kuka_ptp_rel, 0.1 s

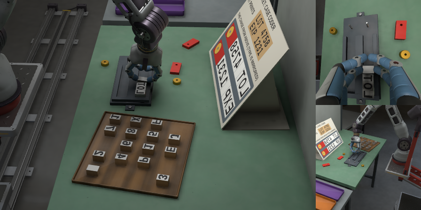R joints -1 28 119 36 46 -25, 743 116 51, -12 42 -90, 99 0 -13, 0, tips 18 -9 143, 18 7 142, -18 20 147, -18 -21 146. Torso joints 355. Camera 857 -1201 927, -4 80 -60, 100 5 -1

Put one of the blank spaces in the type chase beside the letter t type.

PTP_REL {A1 0.07, A2 -0.57, A3 1.39, A4 1.73, A5 -1.83, A6 -2.38}
